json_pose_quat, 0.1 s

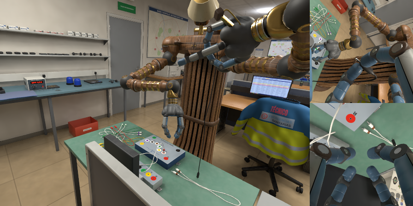R 536 186 209, 26 28 -92, 2 95 30, 37, tips 0 -29 179, 28 0 179, 0 28 179, -28 0 178. L 651 381 669, -31 -90 -32, 19 -38 90, 5, tips 0 12 161, 123 0 174, -1 -12 162, -115 0 177. Base. Camera 1219 665 661, -70 -65 -30, -69 72 5
{"right": {"position": [0.536, 0.186, 0.209], "rotation": [0.127, 0.029, 0.980, 0.148], "gripper": 0.037, "thumb": [0.000, -0.029, 0.179], "index": [0.028, 0.000, 0.179], "middle": [0.000, 0.028, 0.179], "ring": [-0.028, 0.000, 0.178]}, "left": {"position": [0.651, 0.381, 0.669], "rotation": [0.555, 0.812, -0.007, -0.184], "gripper": 0.005, "thumb": [0.000, 0.012, 0.161], "index": [0.123, 0.000, 0.174], "middle": [-0.001, -0.012, 0.162], "ring": [-0.115, 0.000, 0.177]}, "base": [0.000, 0.000, 0.000]}

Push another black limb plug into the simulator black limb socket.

{"right": {"position": [0.519, 0.212, 0.204], "rotation": [0.156, -0.019, 0.970, 0.187], "gripper": 0.038, "index": [0.029, 0.000, 0.179], "middle": [0.000, 0.029, 0.179], "ring": [-0.029, 0.000, 0.178]}, "left": {"position": [0.649, 0.386, 0.710], "rotation": [0.579, 0.789, 0.061, -0.197], "gripper": 0.000, "thumb": [0.000, -0.002, 0.148], "index": [0.128, 0.000, 0.171], "middle": [0.002, 0.007, 0.147]}}
